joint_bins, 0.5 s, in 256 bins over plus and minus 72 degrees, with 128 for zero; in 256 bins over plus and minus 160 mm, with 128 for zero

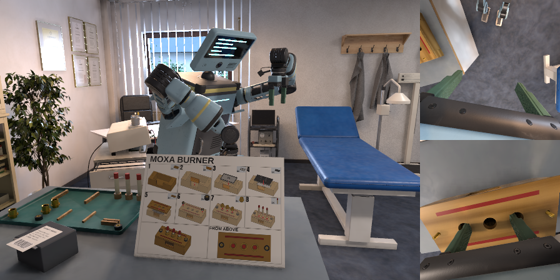R joints -35 134 24 111 -74 49 102, 433 -344 83, 0 0 -100, -85 -52 0, 75. L joints 120 18 -69 91 105 -114 79, 428 60 374, 0 0 -100, 0 100 0, 110. Torso joints 478. Base. Camera 1073 -1267 512, -61 77 -21, 79 62 -1

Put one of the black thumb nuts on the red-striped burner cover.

132 127 128 129 130 131 127 204 128 128 128 128 128 128 128 255 128 128 128 128
